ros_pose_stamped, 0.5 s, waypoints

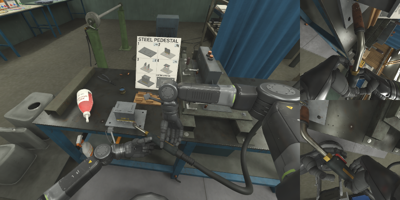R 302 -109 126, -77 36 -53, 29 -54 -79, 30, tips 15 23 125, 19 69 125, 3 69 125, -13 69 121, -28 64 109. L 341 -74 105, -11 -83 54, -30 55 78, 71, tips 15 -4 124, 24 -89 125, 7 -90 125, -10 -40 66, -21 -39 59. Base. Head -8 42. Camera 78 -15 610, 70 -10 -70, -14 -99 0
right_pose: {position: {x: 0.3024, y: -0.1091, z: 0.1261}, orientation: {x: -0.812, y: -0.323, z: 0.335, w: 0.352}}
right_gripper: {position: 0.0304}
right_thumb: {thumb_x: 0.0149, thumb_y: 0.0235, thumb_z: 0.1247}
right_index: {index_x: 0.0190, index_y: 0.0689, index_z: 0.1255}
right_middle: {middle_x: 0.0028, middle_y: 0.0689, middle_z: 0.1245}
right_ring: {ring_x: -0.0128, ring_y: 0.0688, ring_z: 0.1212}
right_little: {little_x: -0.0276, little_y: 0.0641, little_z: 0.1086}
left_pose: {position: {x: 0.3407, y: -0.0744, z: 0.1054}, orientation: {x: 0.462, y: -0.119, z: 0.107, w: 0.872}}
left_gripper: {position: 0.0708}
left_thumb: {thumb_x: 0.0149, thumb_y: -0.0036, thumb_z: 0.1240}
left_index: {index_x: 0.0240, index_y: -0.0889, index_z: 0.1251}
left_middle: {middle_x: 0.0066, middle_y: -0.0898, middle_z: 0.1252}
left_ring: {ring_x: -0.0097, ring_y: -0.0402, ring_z: 0.0657}
left_little: {little_x: -0.0210, little_y: -0.0394, little_z: 0.0593}
base: {forward: 0.0000, left: 0.0000, turn_left: 0.000}
head: {pan: -0.141, tilt: 0.735}

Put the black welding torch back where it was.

right_pose: {position: {x: 0.3024, y: -0.1089, z: 0.1273}, orientation: {x: -0.814, y: -0.321, z: 0.336, w: 0.350}}
right_gripper: {position: 0.0153}
right_thumb: {thumb_x: 0.0165, thumb_y: 0.0656, thumb_z: 0.1058}
right_index: {index_x: 0.0198, index_y: 0.0417, index_z: 0.1156}
right_middle: {middle_x: 0.0049, middle_y: 0.0541, middle_z: 0.1192}
right_ring: {ring_x: -0.0121, ring_y: 0.0624, ring_z: 0.1196}
right_little: {little_x: -0.0286, little_y: 0.0621, little_z: 0.1086}
left_pose: {position: {x: 0.3404, y: -0.0769, z: 0.1075}, orientation: {x: 0.461, y: -0.120, z: 0.103, w: 0.873}}
left_gripper: {position: 0.0687}
left_thumb: {thumb_x: 0.0150, thumb_y: -0.0067, thumb_z: 0.1240}
left_index: {index_x: 0.0240, index_y: -0.0865, index_z: 0.1251}
left_middle: {middle_x: 0.0066, middle_y: -0.0879, middle_z: 0.1252}
left_ring: {ring_x: -0.0098, ring_y: -0.0394, ring_z: 0.0648}
left_little: {little_x: -0.0217, little_y: -0.0393, little_z: 0.0592}
base: {forward: 0.0001, left: 0.0001, turn_left: 0.000}
head: {pan: -0.142, tilt: 0.727}
